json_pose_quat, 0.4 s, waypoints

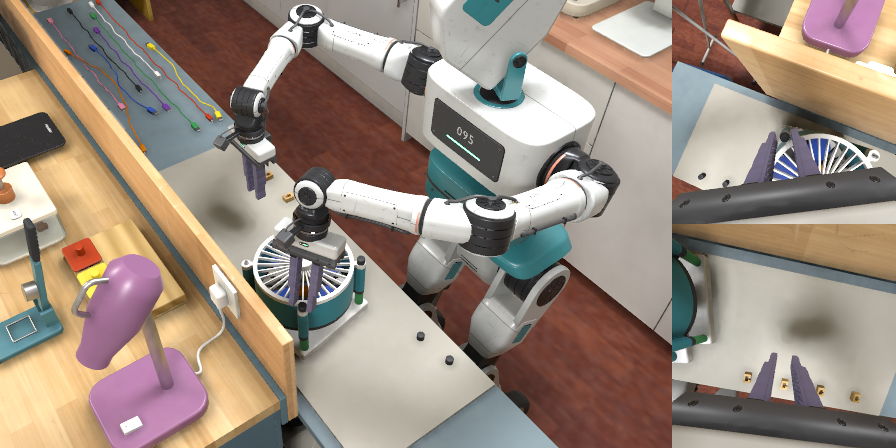R 451 -360 117, 0 0 -100, 5 -100 0, 26. L 577 35 190, 21 12 -97, 50 -87 0, 27. Base. Camera 1011 739 1272, -41 -56 -72, -81 58 1
{"right": {"position": [0.451, -0.360, 0.117], "rotation": [0.000, 1.000, 0.026, 0.002], "gripper": 0.026}, "left": {"position": [0.577, 0.035, 0.190], "rotation": [0.030, -0.958, -0.257, -0.120], "gripper": 0.027}, "base": [0.000, 0.000, 0.000]}

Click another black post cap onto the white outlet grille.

{"left": {"position": [0.558, 0.049, 0.206], "rotation": [0.032, -0.956, -0.265, -0.120], "gripper": 0.033}}
